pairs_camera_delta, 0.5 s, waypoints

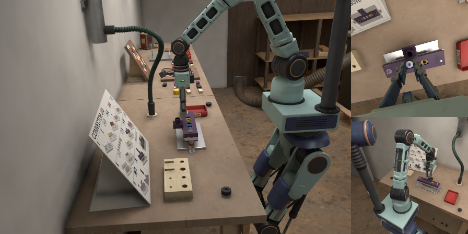R 34 -25 1331, 5 92 39, -3 -39 92, 21. Base. Camera 1503, -5 -91 -40

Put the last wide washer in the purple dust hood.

position x=+19 y=-33 z=+90 rotation rx=+0.3 ry=+0.1 rz=-0.1 grip=-3
